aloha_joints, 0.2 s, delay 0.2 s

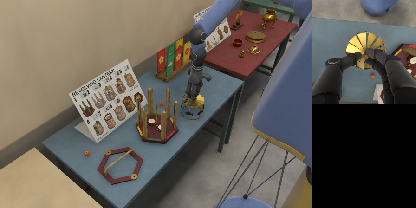R joints 90 36 -120 120 -64 -15 80, 574 -156 131, 0 0 -100, -2 100 0, 10, tips 0 -17 177, 15 15 179, -15 15 179. Torso joints 834. Base. Camera -2 899 1078, 48 -59 -65, -78 -63 0
[1.567, 0.621, -2.087, 2.099, -1.117, -0.258, 1.399, 0.06, 0.000, -0.017, 0.177, 0.015, 0.015, 0.179, -0.015, 0.015, 0.179, 0.834, 0.000, 0.000, 0.000]

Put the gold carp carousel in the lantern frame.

[1.567, 0.621, -2.087, 2.100, -1.118, -0.258, 1.400, 0.00, 0.000, -0.011, 0.177, 0.015, 0.008, 0.178, -0.015, 0.008, 0.178, 0.834, 0.000, 0.000, 0.000]
